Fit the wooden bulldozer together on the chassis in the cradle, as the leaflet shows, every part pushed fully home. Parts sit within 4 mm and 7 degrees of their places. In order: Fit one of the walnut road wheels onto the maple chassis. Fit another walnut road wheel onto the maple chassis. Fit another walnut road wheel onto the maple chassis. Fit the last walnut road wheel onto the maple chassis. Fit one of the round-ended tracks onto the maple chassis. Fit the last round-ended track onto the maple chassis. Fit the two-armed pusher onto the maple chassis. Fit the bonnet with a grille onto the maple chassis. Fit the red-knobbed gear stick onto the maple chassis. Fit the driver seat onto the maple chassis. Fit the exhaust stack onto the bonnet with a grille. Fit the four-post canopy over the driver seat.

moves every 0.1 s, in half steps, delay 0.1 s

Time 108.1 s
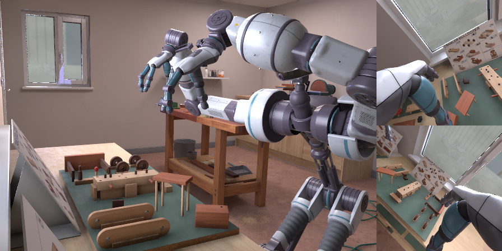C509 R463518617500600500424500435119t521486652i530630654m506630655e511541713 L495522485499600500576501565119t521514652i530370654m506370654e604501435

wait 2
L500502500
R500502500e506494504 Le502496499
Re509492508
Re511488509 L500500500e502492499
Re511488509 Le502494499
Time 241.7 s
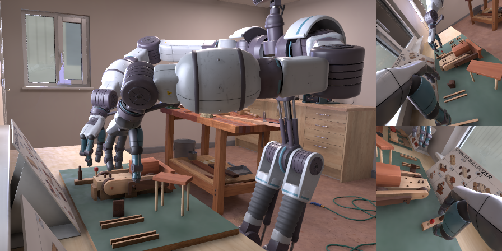C509 R410586554500600499469500405019t521531653i523585655m508554593e448475672 L456563456499600499561500421102t521503653i533381654m509381654e579497440

R504526499
R500520500
R500510500
Re500494494
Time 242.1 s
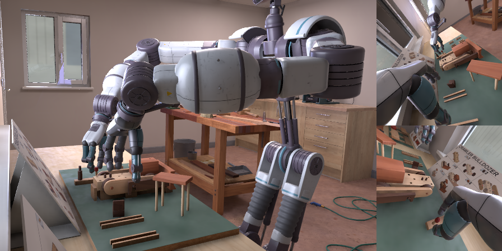C509 R410591554500600499469500405019t521531653i523585655m508554593e448477671 L456563456499600499561500421102t521503653i533381654m509381654e579497440

hold
hold
hold
hold
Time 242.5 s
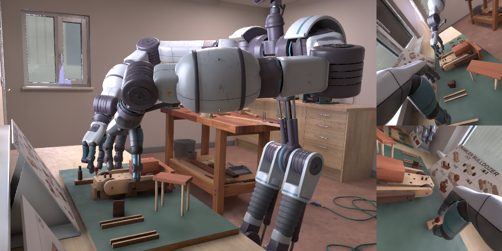C509 R411591554500600499469500405019t521531653i523585655m508554593e448476670 L456563456499600500561500421102t521503653i533381654m509381654e579497440

R498500501t500504500i500496500
Rt500507500i501492500
Rt500510500i501494500
Rt500504500i501494500
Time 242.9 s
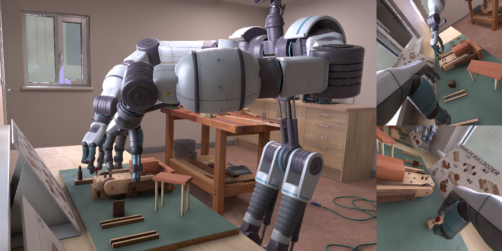C509 R410591554500600499469500405012t521535653i523580655m508554593e448476670 L456563456499600499561500421102t521503653i533381654m509381654e579497440

Rt500504500i500495500
Rt500499500i500498500
Rt501510497i502490497m500500498
Rt500501500i500499500m500500499
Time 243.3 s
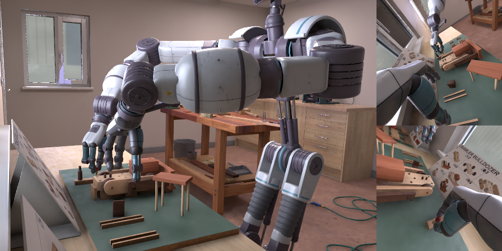C509 R410591554500600499469499405005t521539653i524575655m508554593e448476670 L456563456499600499561500421102t521503653i533381654m509381654e579497440

Rt500502499i500497499
R500498500t501512497i502487496m500500498
R500482500t503524491i505475490m500500496
R501464497t503526490i505475489
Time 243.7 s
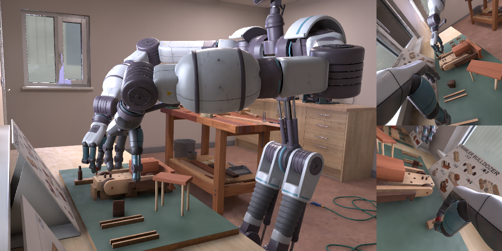C509 R410591554500600499469500405002t521541653i524572654m508554592e448476670 L456563456499600499561500421102t521503653i533381654m509381654e579497440

R509442491t503524491i503477490m500500496
R521430480t504521493i499479491m500500496e501458502
R535432461t508518494
R549442444t511517495i500481493m501500496
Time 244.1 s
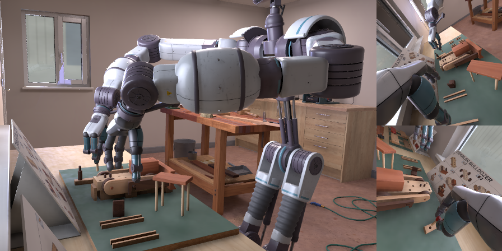C509 R412580552500600499469499405000t515545651i528570654m508555587e448470672 L456563457499600499561500421102t521503653i533381654m509381654e579497440

R556454433t511515496i499484494m501500496
R559464430t511513497i500486495e494474451
R563474429t508510497i501490496m500500496e494480443
R563484429t504508498i501493498m500501497e496492442
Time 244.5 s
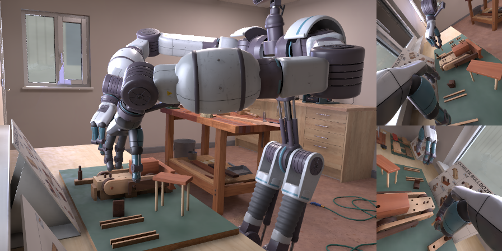C509 R426569536500600499469500405001t523542653i524572654m509555582e447463661 L456563456499600500561500421102t521503653i533381654m509381654e579497440

R558504434t501506498i501495498e496510442
R550522441t500507498i501492498e495522447
R532536464t500510497i502489496e496528461
R513532483t499509498i501490497
